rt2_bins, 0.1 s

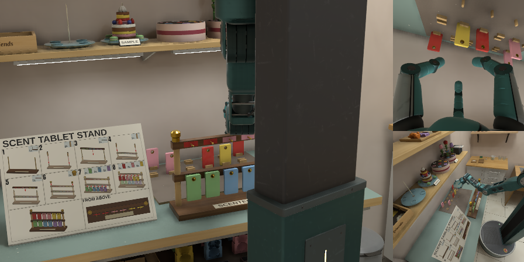R 615 -373 180, 69 -6 -72, 34 91 25, 63, tips 0 -40 152, 34 20 153, -34 20 152. Base. Camera -776 693 667, 80 -52 -28, -55 -83 -3

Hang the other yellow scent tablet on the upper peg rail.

0 139 128 116 133 123 116 146 128 128 128 128 128 128 128 128 128 128 128 128
